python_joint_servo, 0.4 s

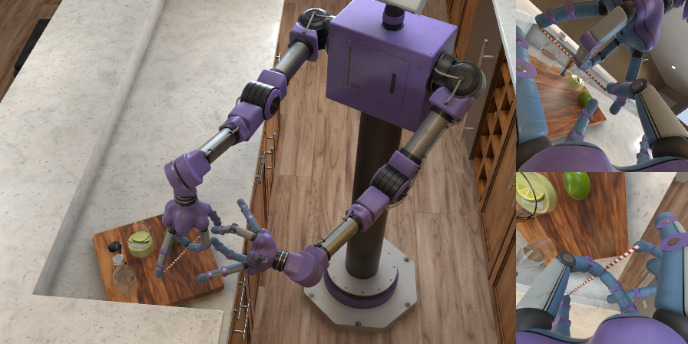R joints 82 -6 21 39 -117 -43, 840 -175 171, 13 3 -99, 4 100 4, 0, tips 0 -10 162, 121 0 174, 0 9 162, -121 0 175. L joints 42 -12 49 -113 81 -116, 764 -138 165, 24 -96 14, -5 14 99, 29, tips 0 25 179, 146 0 158, 0 -24 179, -146 0 158. Camera 1589 645 1605, -55 -42 -72, -57 82 -4
right.servo_j([1.425, -0.100, 0.364, 0.686, -2.039, -0.747])
right.gripper.move(0.000)
right.move_thumb(0.000, -0.010, 0.162)
right.move_index(0.121, 0.000, 0.174)
right.move_middle(0.000, 0.009, 0.162)
right.move_ring(-0.121, 0.000, 0.175)
left.servo_j([0.725, -0.213, 0.851, -1.981, 1.405, -2.032])
left.gripper.move(0.029)
left.move_thumb(0.000, 0.025, 0.179)
left.move_index(0.146, 0.000, 0.158)
left.move_middle(0.000, -0.024, 0.179)
left.move_ring(-0.146, 0.000, 0.158)

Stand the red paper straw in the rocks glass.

right.servo_j([1.424, -0.100, 0.366, 0.686, -2.040, -0.747])
right.move_thumb(0.000, -0.008, 0.161)
right.move_middle(0.000, 0.006, 0.159)
left.servo_j([0.755, -0.241, 0.811, -1.975, 1.365, -1.964])
left.move_thumb(0.000, 0.024, 0.179)
left.move_index(0.147, 0.000, 0.157)
left.move_ring(-0.147, 0.000, 0.157)
